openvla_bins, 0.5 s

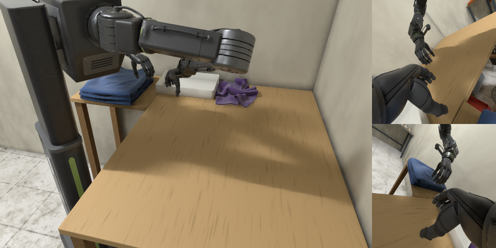R -54 -142 1091, -11 75 65, -53 -60 60, 62, tips 13 2 105, 18 77 105, 4 76 105, -11 78 103, -23 76 91. L -195 -214 1207, 19 90 40, -77 -11 63, 62, tips 12 -2 104, 18 -76 106, 3 -76 105, -11 -77 103, -23 -78 90. Base. Camera 612, 0 -84 -54

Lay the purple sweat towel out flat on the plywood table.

170 78 164 171 142 153 198 128 128 128 128 128 128 128 128 128 128 128 128 128 128 128 128 128 128 128 128 128 196 128 128 128 128 128 128 128 128 128 128 128 128 128 128 128 128 128 128
